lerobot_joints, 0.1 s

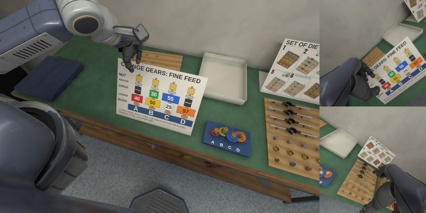R joints 78 80 -45 102 76 -100 13, 431 -403 450, 0 0 -100, 100 0 0, 96, tips 15 -12 123, 21 106 124, 4 106 125, -13 107 122, -28 104 102. L joints 76 95 -66 122 80 -83 48, 422 255 406, 0 1 -100, -100 0 0, 14, tips 15 -27 124, 15 -67 126, 7 -44 74, -10 -40 66, -21 -39 59. Torso joints 739. Base. Head 24 56. Camera 97 26 739, 52 23 -83, 40 -92 0
{"right_j1.pos": 78.1, "right_j2.pos": 79.8, "right_j3.pos": -44.7, "right_j4.pos": 101.6, "right_j5.pos": 76.3, "right_j6.pos": -100.4, "right_j7.pos": 12.8, "right_grip.pos": 100, "right_thumb_x.pos": 14.9, "right_thumb_y.pos": -12.0, "right_thumb_z.pos": 123.1, "right_index_x.pos": 21.1, "right_index_y.pos": 105.6, "right_index_z.pos": 124.2, "right_middle_x.pos": 3.9, "right_middle_y.pos": 106.3, "right_middle_z.pos": 125.3, "right_ring_x.pos": -12.5, "right_ring_y.pos": 106.7, "right_ring_z.pos": 121.6, "right_little_x.pos": -28.1, "right_little_y.pos": 104.4, "right_little_z.pos": 102.2, "left_j1.pos": 75.5, "left_j2.pos": 95.3, "left_j3.pos": -65.8, "left_j4.pos": 121.7, "left_j5.pos": 80.0, "left_j6.pos": -82.7, "left_j7.pos": 47.5, "left_grip.pos": 14, "left_thumb_x.pos": 15.2, "left_thumb_y.pos": -26.7, "left_thumb_z.pos": 124.4, "left_index_x.pos": 15.2, "left_index_y.pos": -67.4, "left_index_z.pos": 125.5, "left_middle_x.pos": 6.5, "left_middle_y.pos": -43.7, "left_middle_z.pos": 73.8, "left_ring_x.pos": -9.8, "left_ring_y.pos": -40.0, "left_ring_z.pos": 66.0, "left_little_x.pos": -21.0, "left_little_y.pos": -38.5, "left_little_z.pos": 59.5, "t1.pos": 738.8, "forward.pos": 0.0, "left.pos": 0.0, "turn_left.pos": 0.0, "pan.pos": 23.6, "tilt.pos": 55.6}

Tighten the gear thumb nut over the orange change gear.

{"right_j1.pos": 78.0, "right_j2.pos": 79.8, "right_j3.pos": -44.7, "right_j4.pos": 101.8, "right_j5.pos": 76.3, "right_j6.pos": -100.4, "right_j7.pos": 13.0, "right_grip.pos": 100, "right_thumb_x.pos": 14.9, "right_thumb_y.pos": -12.0, "right_thumb_z.pos": 123.1, "right_index_x.pos": 21.1, "right_index_y.pos": 105.6, "right_index_z.pos": 124.3, "right_middle_x.pos": 3.9, "right_middle_y.pos": 106.3, "right_middle_z.pos": 125.3, "right_ring_x.pos": -12.6, "right_ring_y.pos": 106.7, "right_ring_z.pos": 121.6, "right_little_x.pos": -28.1, "right_little_y.pos": 104.3, "right_little_z.pos": 102.2, "left_j1.pos": 75.7, "left_j2.pos": 95.2, "left_j3.pos": -65.8, "left_j4.pos": 121.6, "left_j5.pos": 80.0, "left_j6.pos": -82.7, "left_j7.pos": 47.2, "left_grip.pos": 14, "left_thumb_x.pos": 15.1, "left_thumb_y.pos": -26.8, "left_thumb_z.pos": 124.4, "left_index_x.pos": 15.1, "left_index_y.pos": -66.8, "left_index_z.pos": 125.5, "left_middle_x.pos": 6.4, "left_middle_y.pos": -43.0, "left_middle_z.pos": 73.8, "left_ring_x.pos": -9.9, "left_ring_y.pos": -40.4, "left_ring_z.pos": 65.8, "left_little_x.pos": -21.4, "left_little_y.pos": -39.0, "left_little_z.pos": 58.7, "t1.pos": 738.8, "forward.pos": -7.5, "left.pos": -37.3, "turn_left.pos": 4.9, "pan.pos": 23.5, "tilt.pos": 55.6}
